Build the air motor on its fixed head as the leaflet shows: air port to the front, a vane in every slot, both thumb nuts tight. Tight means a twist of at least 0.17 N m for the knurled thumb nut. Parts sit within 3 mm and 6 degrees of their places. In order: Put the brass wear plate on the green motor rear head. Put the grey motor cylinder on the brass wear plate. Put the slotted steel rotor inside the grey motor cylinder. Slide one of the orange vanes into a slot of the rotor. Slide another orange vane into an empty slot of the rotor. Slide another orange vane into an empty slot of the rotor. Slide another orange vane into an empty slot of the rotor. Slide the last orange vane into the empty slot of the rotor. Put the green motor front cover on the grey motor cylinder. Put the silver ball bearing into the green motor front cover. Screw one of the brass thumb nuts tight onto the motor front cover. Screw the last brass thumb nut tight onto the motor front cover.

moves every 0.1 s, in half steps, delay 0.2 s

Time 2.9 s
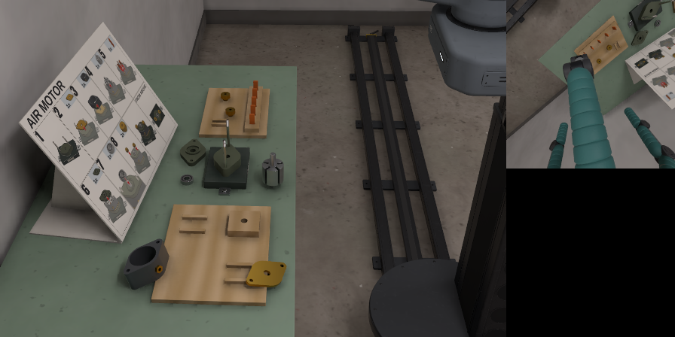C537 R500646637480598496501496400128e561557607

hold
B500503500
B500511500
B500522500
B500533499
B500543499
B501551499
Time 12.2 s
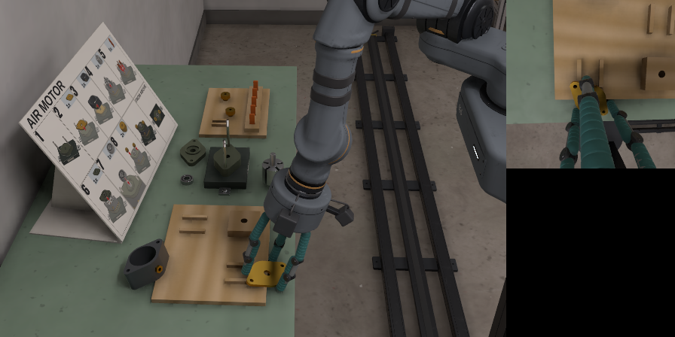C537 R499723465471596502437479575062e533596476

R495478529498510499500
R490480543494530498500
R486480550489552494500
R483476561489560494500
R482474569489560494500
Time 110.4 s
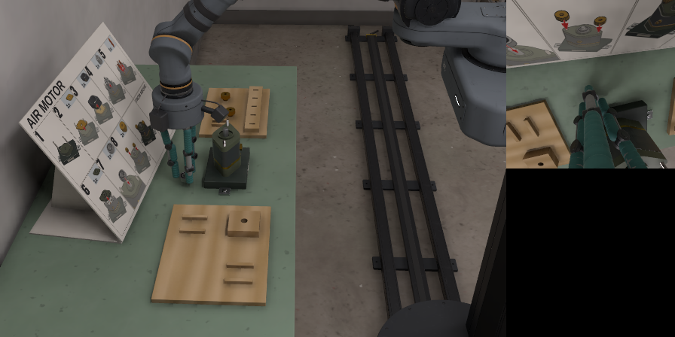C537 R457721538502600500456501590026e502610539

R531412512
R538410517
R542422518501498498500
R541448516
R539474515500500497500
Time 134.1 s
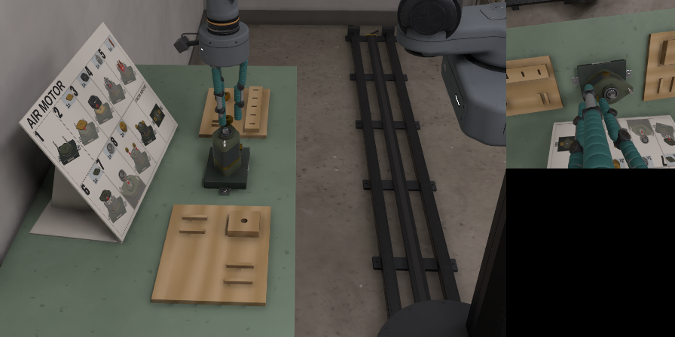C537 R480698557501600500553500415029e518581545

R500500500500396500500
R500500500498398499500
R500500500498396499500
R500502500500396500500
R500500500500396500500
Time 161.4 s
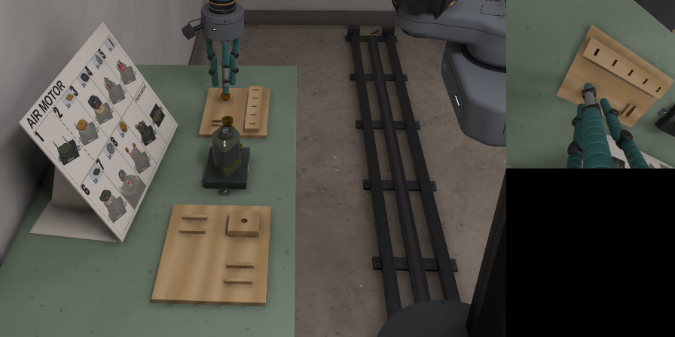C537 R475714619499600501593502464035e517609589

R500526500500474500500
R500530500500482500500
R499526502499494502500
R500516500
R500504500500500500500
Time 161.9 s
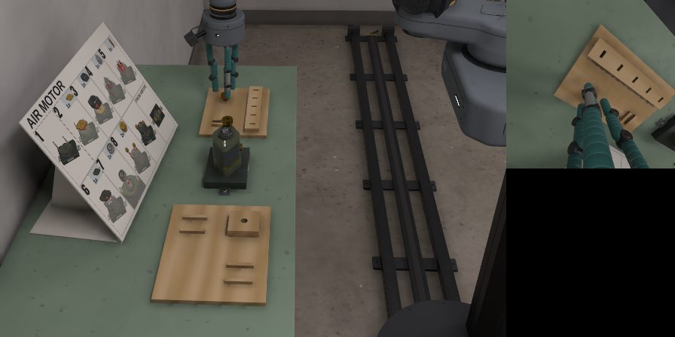C537 R475719619499600501597502475035e517612590

hold
hold
hold
R500500500500500500480
hold
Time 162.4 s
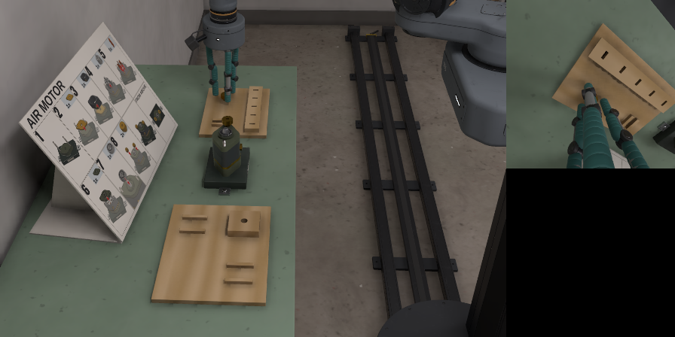C537 R475721619498600501597502475035e517614591

hold
hold
hold
hold
R500500500500500500492
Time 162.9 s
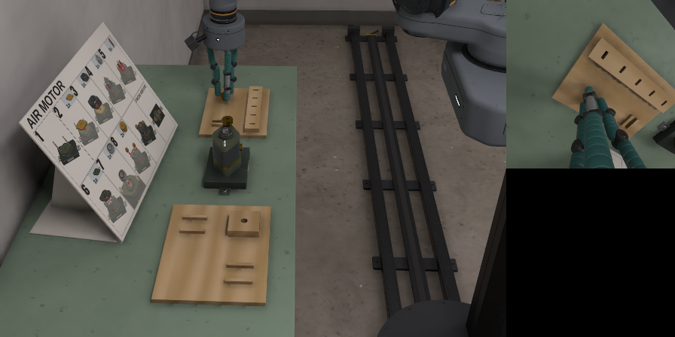C537 R475721619498600501597502475022e517614590

hold
hold
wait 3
R501486498
R501474496500498500500
R500474487500488500500
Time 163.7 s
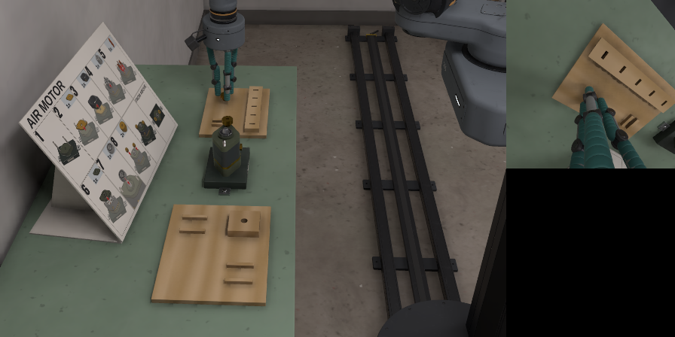C537 R475721619498600501597502475022e517614590

R502480478500476500500
R499480462501458498500
R502476446500444497500
R503472437500438497500
R503470437501436498500
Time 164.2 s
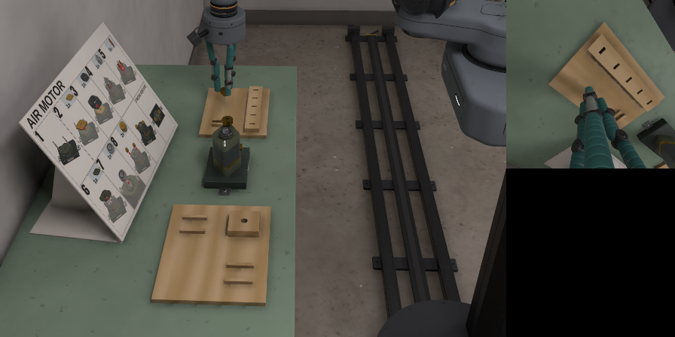C537 R475714614498600501600502494022e517605587

R502472438500436497500
R502472438500436497500
R502472438498436499500
R502472438498436499500
R502472438500436497500
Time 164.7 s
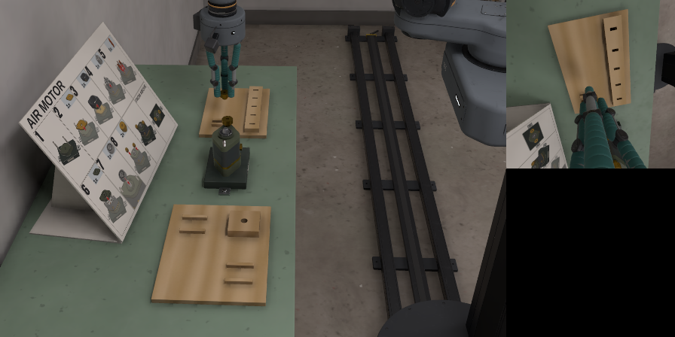C537 R476707597498600501585501553022e517593577

R503472437500436497500
R502472438500436497500
R502472438501436498500
R503474441501436498500
R502476446500436497500
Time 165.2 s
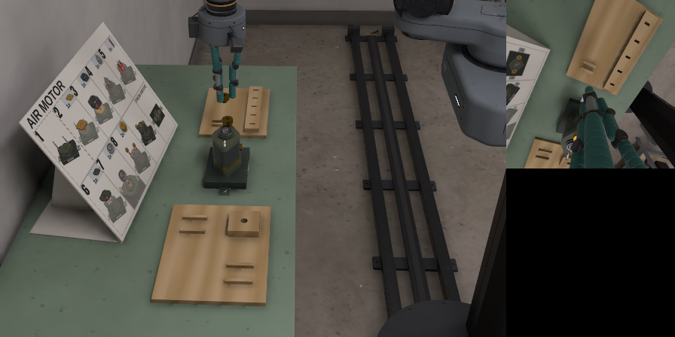C537 R477699582499600500544500590022e518584566

R502480446500438497500
R503484444498442499500
R502488448498452499500
R501492453498458499500
R500496454500458500500
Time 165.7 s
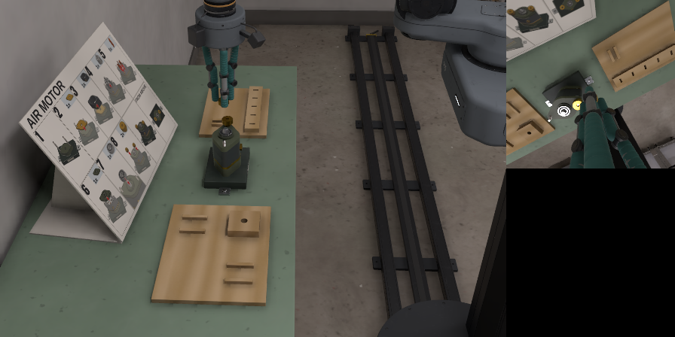C537 R477692564500600500479500598022e521578556

R502500456500454500500
R502500456500456500500
R500498457498460499500
R502500456498458499500
R501502453500454500500
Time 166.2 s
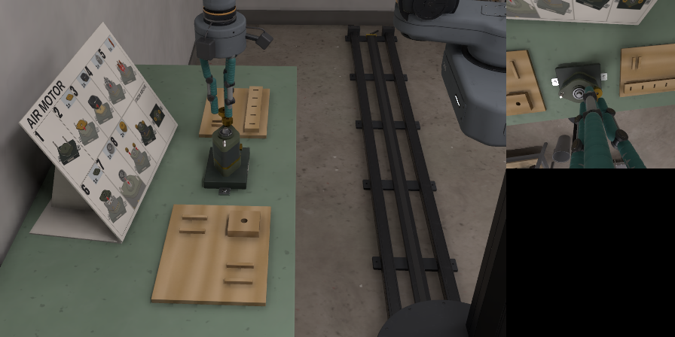C537 R478691552500600500441500581022e521577549

R501502453500452500500
R502504458500456500500
R501512473500472500500
R499518484500486500500
R501512493
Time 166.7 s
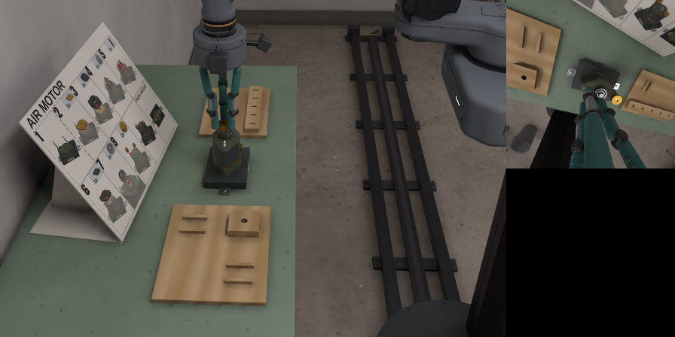C537 R478692539500600500412500548022e521577542

hold
hold
hold
hold
R498506499
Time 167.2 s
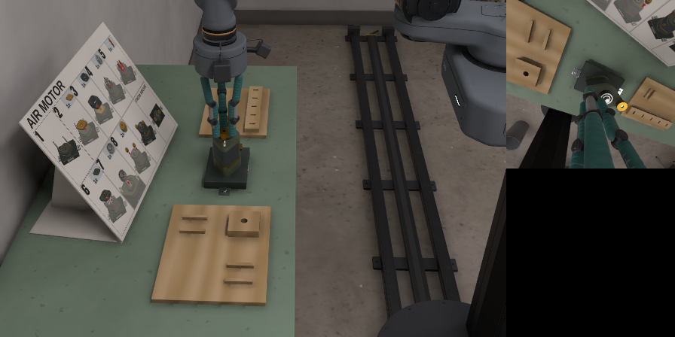C537 R479694537500600500410500543022e520578541

R498510499
R498510499
R500510500
R502512501
R502512501
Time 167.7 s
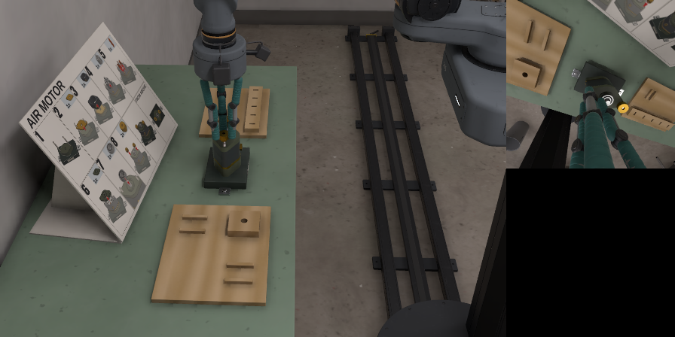C537 R478696537500600500410500543022e519579540

R500508500
hold
hold
hold
R500502500500506500504
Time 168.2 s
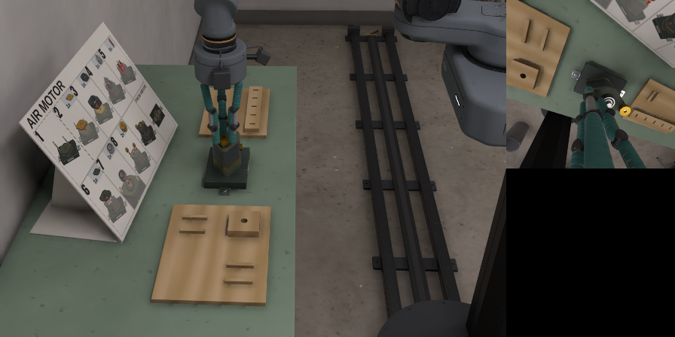C537 R478698537500600500410500543022e518580540

R500502500500542500500
R500502500500582500500
R500502500500598500500
R500502500500602500500
R500502500500600500500
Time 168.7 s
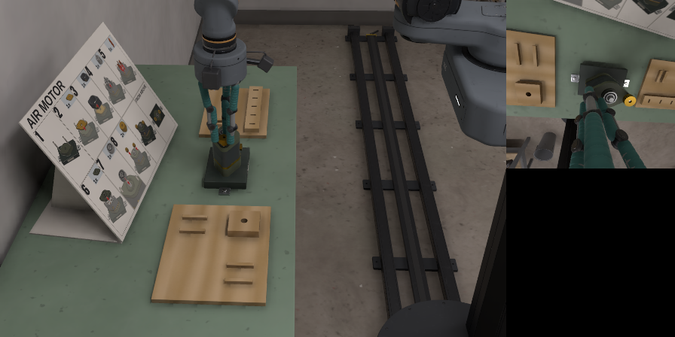C537 R478698537500600500435500576022e517580540

R500502500500602500500
R500502500500602500500
R500502500500602500500
R500502500500602500500
R500502500500602500500
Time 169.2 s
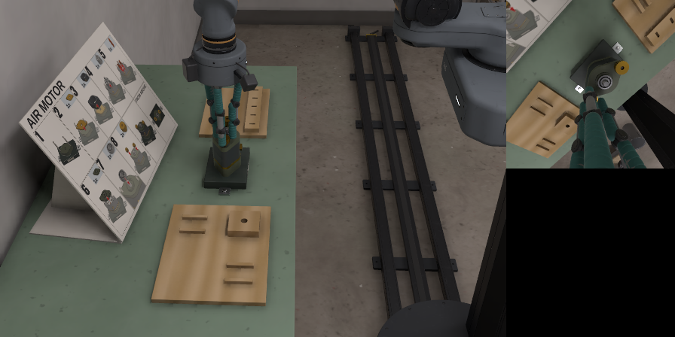C537 R478698537501600500524500597022e517580538

R500502500500602500500
R500502500500602500500
R500502500500602500500
R500502500500602500500
R500502500500602500500
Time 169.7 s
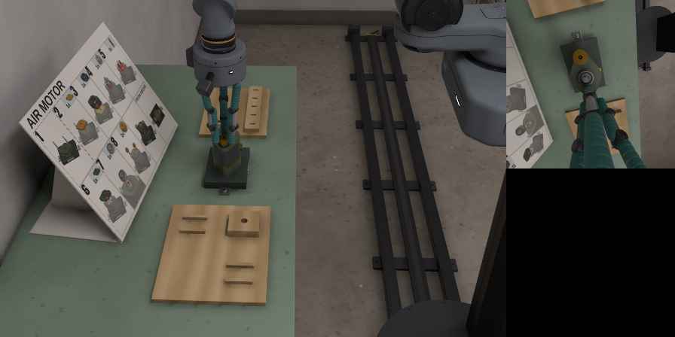C537 R478698537501600500590499544022e517580536

R500500500500600500500
R500500500500600500500
R500500500500602500500
R500500500502600501500
R500500500502602501500
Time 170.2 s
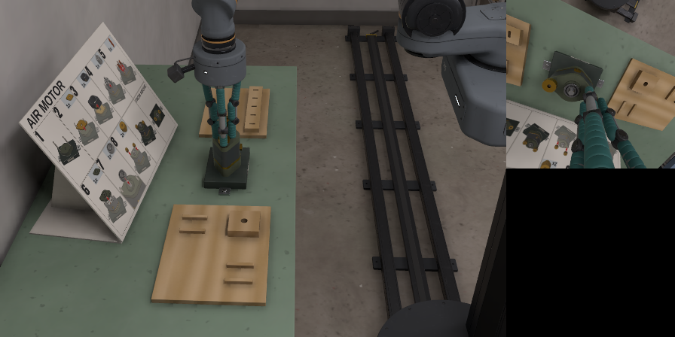C537 R478698537501600500582499443022e517580534

R500500500500602500500
R500500500500594500500
R502500501500558500500
hold
hold
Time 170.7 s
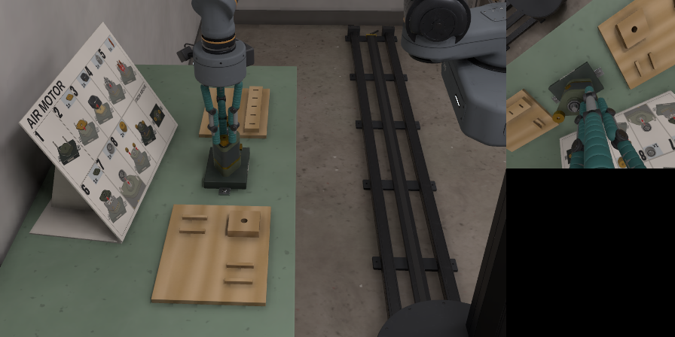C537 R478698537501600500506500400022e518581531

hold
R500500500500456500514
R500500500500410500507
R500500500500392500500
R500500500500392500500
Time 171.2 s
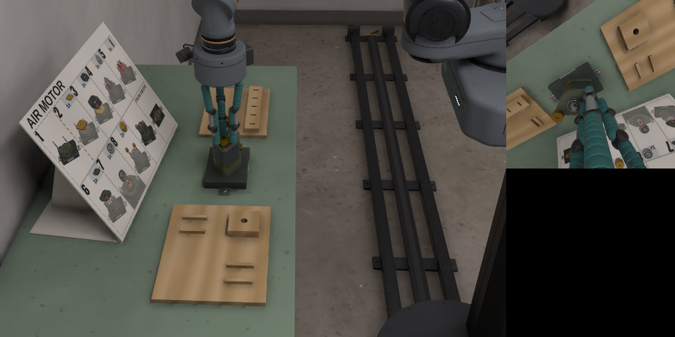C537 R478698537501600500516500401023e517581532

R500500500500392500500
R500500500500392500500
R500500500500394500500
R500500500498392499500
R500500500498394499500
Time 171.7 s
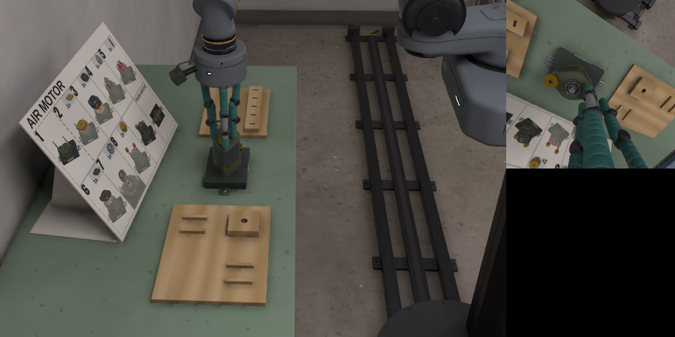C537 R478698537501600501596500472029e517580533

R500500500500394500500
R500500500500394500500
R500500500498394499500
R500500500498394499500
R500500500500394500500
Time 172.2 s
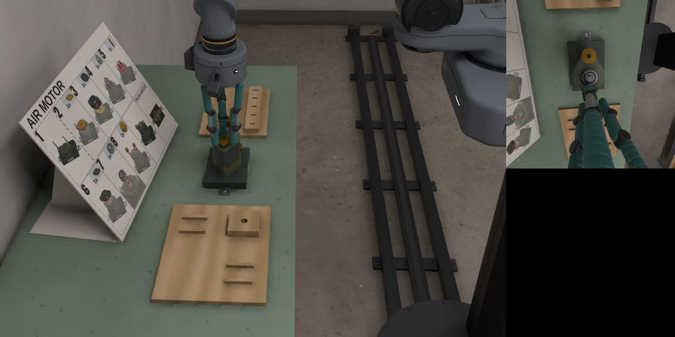C537 R478698537500600501574499567029e517579536

R500500500500392500500
R500500500498394499500
R500500500498394499500
R500500500500394500500
R500500500500392500500
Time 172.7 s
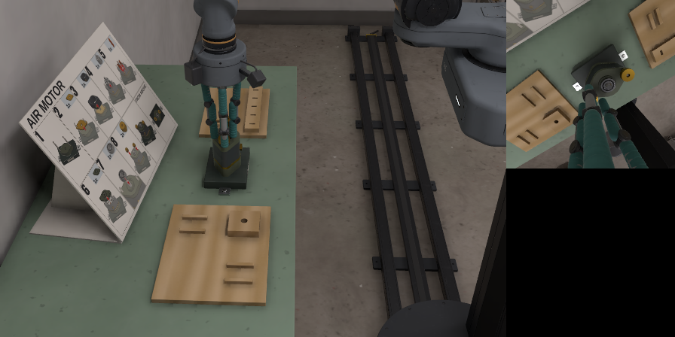C537 R478698537501600500482500598029e517580538

R500500500500394500500
R500500500500392500500
R499500502500392500500
R499500502500394500500
R500500500500394500500
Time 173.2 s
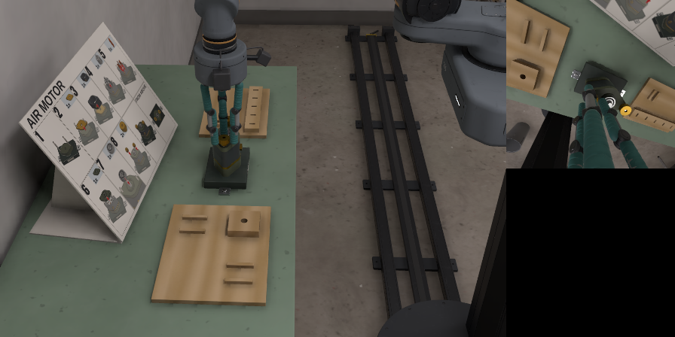C537 R478698537500600500410500544029e517580540

R501500498500394500500
R500500500500394500500
R500500500500394500500
R500500500500400500500
R500500500500438500500
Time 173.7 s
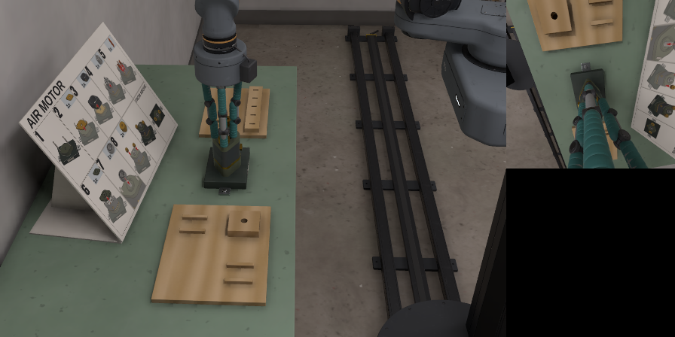C537 R478698537500600500415500447029e518581542

hold
R500500500500498500500
R500500500500500500488
hold
hold
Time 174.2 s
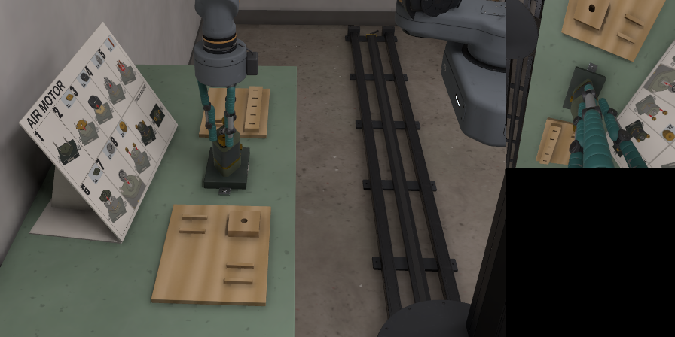C537 R478698537500600500450500414029e519581542

hold
hold
hold
R500500500500502500493
R500500500500502500504
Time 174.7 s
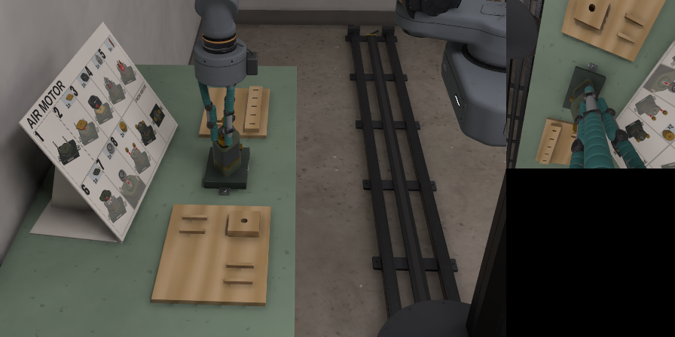C537 R478698537500600500450500413022e519581542

hold
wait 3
R500500500500544500500
R500500500500590500500
R500500500500606500500
R500500500500608500500
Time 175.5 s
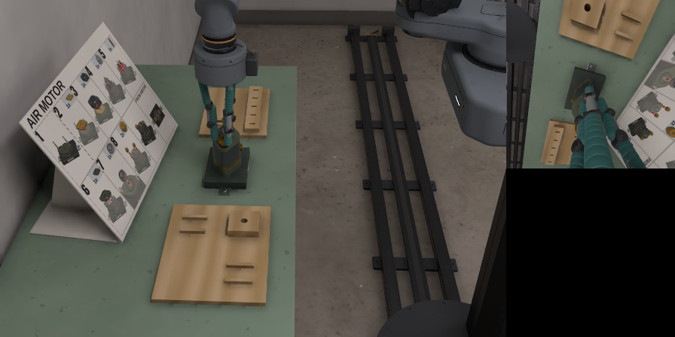C537 R478698537500600500445500416022e518581542

R500502500500608500500
R500502500498606499500
R500502500498606499500
R500502500500608500500
R500502500500608500500
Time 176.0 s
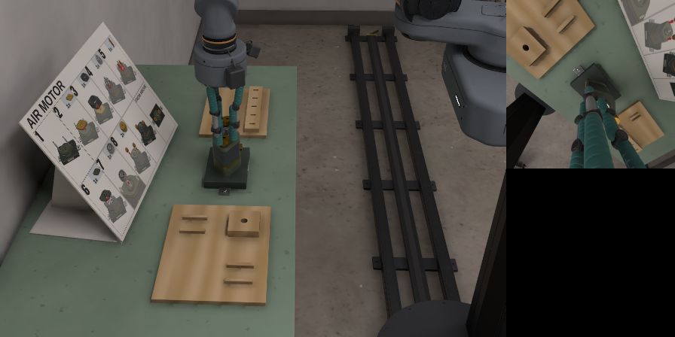C537 R478698537500600500401500512022e518580541

R500502500500606500500
R500502500500610500500
R500502500500608500500
R500502500500608500500
R500502500500606500500
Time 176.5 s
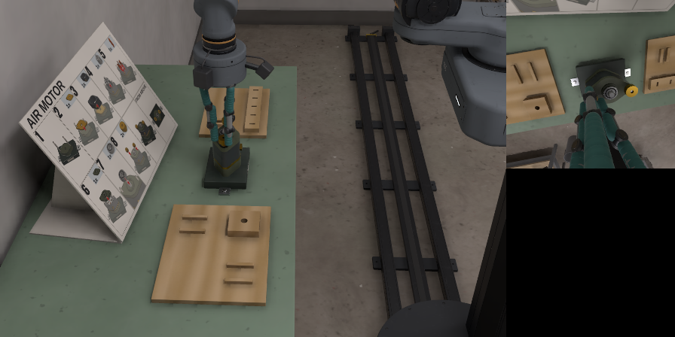C537 R478698537501600500459500591022e517580539

R500502500500608500500
R500502500500608500500
R500502500500608500500
R500502500500608500500
R500502500500608500500
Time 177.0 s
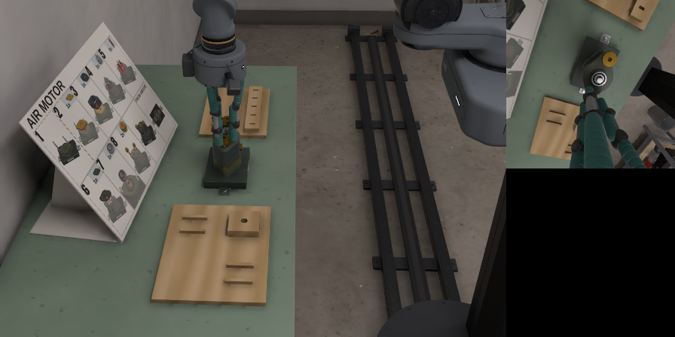C537 R478698537501600500557499582022e516580537

R500502500500608500500
R500502500500608500500
R500502500502608501500
R500502500502606501500e501500498
R500502500500608500500
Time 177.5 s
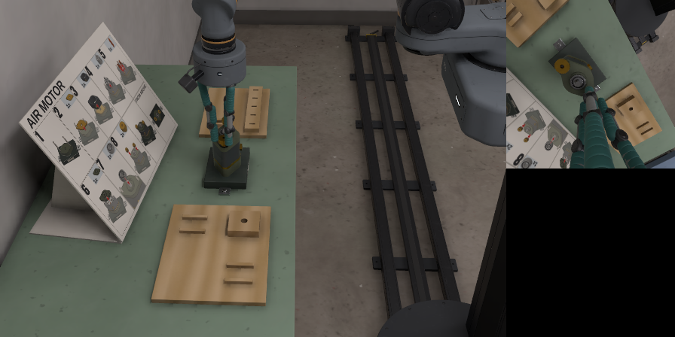C537 R478699537501600500600499493022e516580535

R502502501500608500500
R500502500500608500500
R500502500500606500500
R500502500500600500500
R502502501500562500500
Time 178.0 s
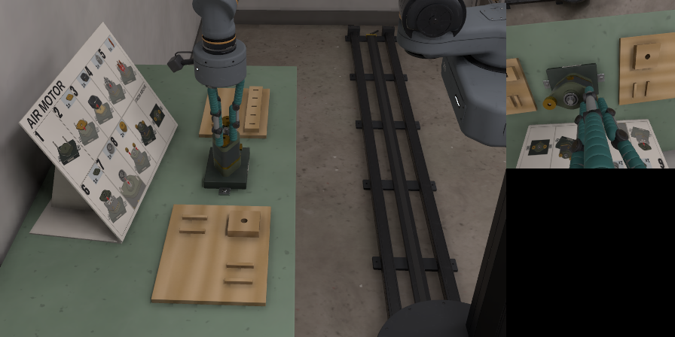C537 R478699537501600500546500411022e517580533

R502502501500522500500
hold
hold
R500502500500454500515
R500502500500408500507
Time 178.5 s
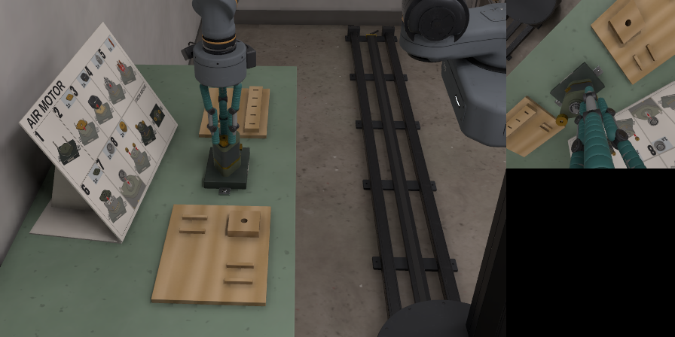C537 R478699537501600500499500400022e517581532

R500502500500390500500
R499500502500392500500
R500498500500392500500
R500498500500394500500
R500500500500394500500
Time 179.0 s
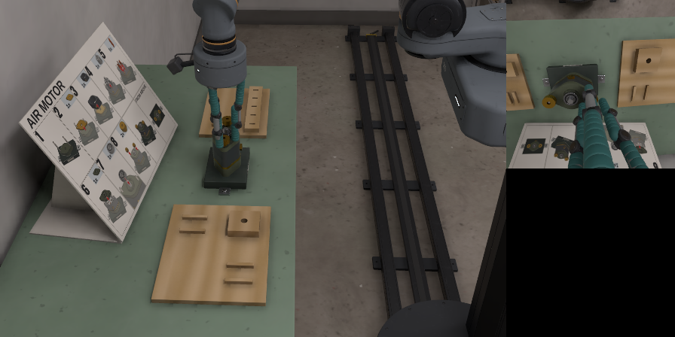C537 R478699537501600500568500427029e517580534

R500500500500394500500
R500500500498394499500
R500500500498394499500
R500500500500392500500
R500500500500392500500
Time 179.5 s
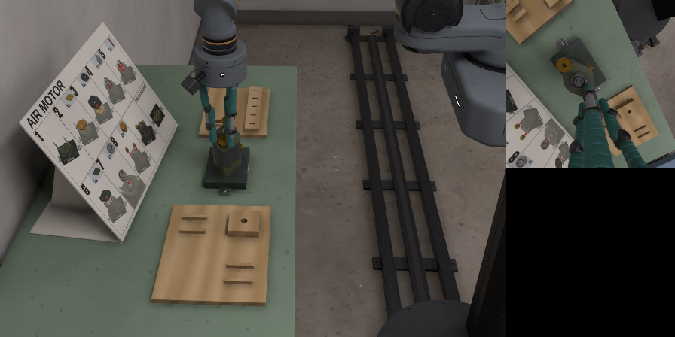C537 R478699537501600501598499519029e517580536

R500500500498394499500
R500500500498394499500
R500500500500394500500
R500500500500392500500
R500500500500392500500
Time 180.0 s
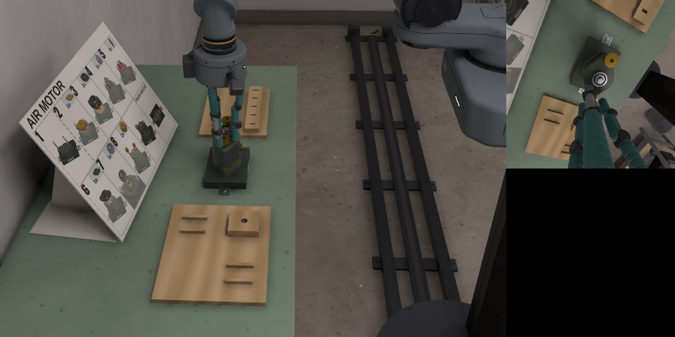C537 R478699537501600500535500594029e517580538

R500500500500394500500
R500500500500394500500
R500500500498392499500
R500500500498392499500
R498500499500394500500
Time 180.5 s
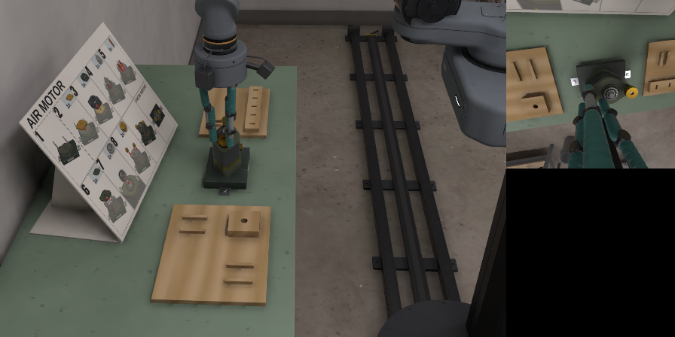C537 R478699537500600500438500578029e517580540

R500502500500394500500
R500500500500394500500
R500500500500392500500
R500500500500392500500
R500500500500394500500
